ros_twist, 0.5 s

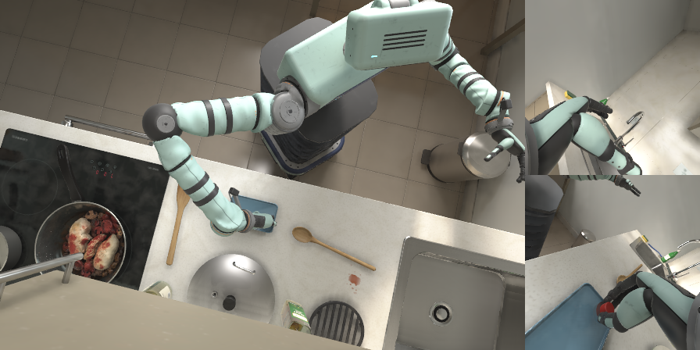R 299 -420 51, 0 0 -100, 65 76 0, 14, tips 13 24 104, 18 50 105, 3 52 105. L 511 209 216, 43 -89 17, -89 -44 -7, 81, tips 13 10 103, 18 -89 104, 3 -89 105. Base. Camera 263 -399 1046, -8 5 -100, 51 86 0

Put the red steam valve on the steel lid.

right_twist: {linear: {x: 0.072, y: -0.121, z: 0.075}, angular: {x: 0.00, y: 0.00, z: -0.63}}
right_gripper: {position: 0.000}
right_thumb: {thumb_x: 0.000, thumb_y: 0.007, thumb_z: -0.001}
right_index: {index_x: -0.001, index_y: -0.004, index_z: -0.002}
right_middle: {middle_x: 0.000, middle_y: 0.000, middle_z: 0.000}
left_twist: {linear: {x: 0.000, y: 0.000, z: 0.000}, angular: {x: 0.00, y: 0.00, z: 0.00}}
left_gripper: {position: 0.081}
left_thumb: {thumb_x: 0.000, thumb_y: 0.000, thumb_z: 0.000}
left_index: {index_x: 0.000, index_y: 0.000, index_z: 0.000}
left_middle: {middle_x: 0.000, middle_y: 0.000, middle_z: 0.000}
cmd_vel: {linear: {x: 0.000, y: 0.000}, angular: {z: 0.000}}
